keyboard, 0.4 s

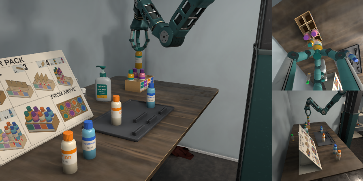R 16 158 1390, -1 100 0, 14 0 -99, 19, tips 0 -19 152, 15 9 152, -15 9 152. Base. Camera 398, 0 27 96, 100 -1 0

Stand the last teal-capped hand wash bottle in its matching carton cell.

> f18 s1 x15
